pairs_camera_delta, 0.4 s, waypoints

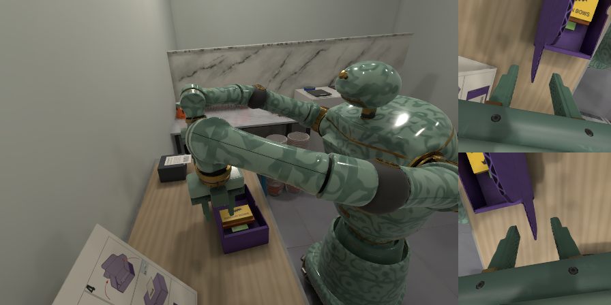R -89 27 761, 13 94 32, -97 19 -16, 44. L -23 140 516, 5 78 62, 97 -20 17, 44. Base. Camera 567, -6 -88 -47

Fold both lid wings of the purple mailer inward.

R: position x=+9 y=+34 z=+13 rotation rx=-0.1 ry=+0.6 rz=+0.0 grip=-36 | L: position x=+4 y=+34 z=+26 rotation rx=+0.2 ry=-0.2 rz=-0.3 | base forward=+0 left=+0 turn_left=+0.0
